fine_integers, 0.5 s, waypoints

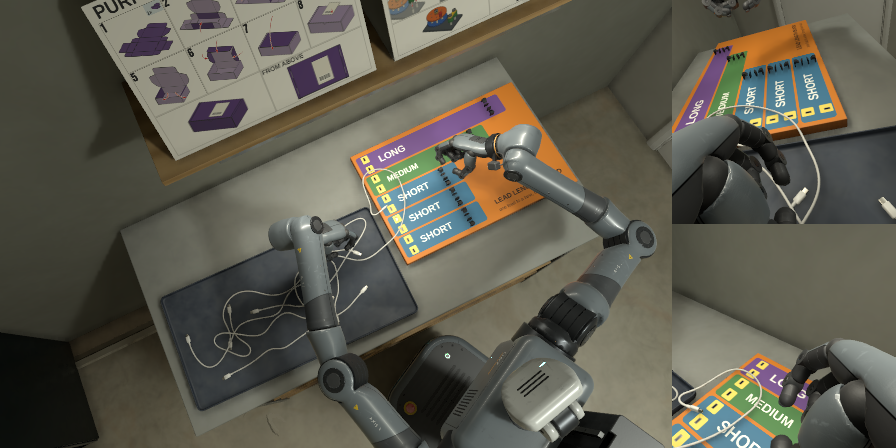R 488 -423 178, 10 49 -87, 98 -19 0, 13, tips 17 26 108, 26 67 109, 6 44 75, -13 40 67. L 587 -80 104, -32 13 -94, 16 98 8, 9, tips 18 -29 107, 26 -64 109, 6 -43 74, -13 -40 66. Base. Camera 327 151 1508, 22 -19 -96, -78 -62 -5
48787,-42348,17781,-21235,-17553,-5685,1297,1736,2585,10751,2577,6677,10885,560,4387,7466,-1312,4040,6677,58659,-8003,10447,-2114,-27934,-1530,855,1751,-2879,10737,2553,-6421,10891,560,-4348,7434,-1311,-4025,6649,0,0,0

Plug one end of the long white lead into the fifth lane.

48786,-42338,17779,-21239,-17552,-5687,1316,1745,2573,10753,2550,6648,10869,560,4389,7478,-1314,4040,6688,54004,-7171,9908,-10701,-27919,-513,816,1758,-2872,10739,2544,-6426,10887,560,-4358,7397,-1321,-4024,6660,-8,0,3
